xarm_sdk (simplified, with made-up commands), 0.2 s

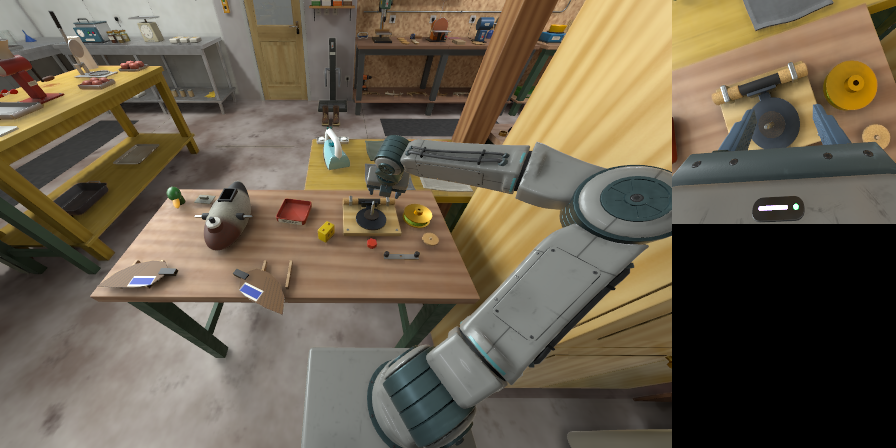R 589 -2 139, 48 -11 -87, -24 -97 -1, 70. Camera 18 152 600, 68 0 -73, 1 -100 0
arm.set_servo_cartesian([588.8, -1.9, 139.2, -179.7, -29.4, -13.8])
arm.set_gripper_position(544)

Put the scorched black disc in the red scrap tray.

arm.set_servo_cartesian([584.9, 27.4, 106.4, -179.2, -29.3, -11.0])
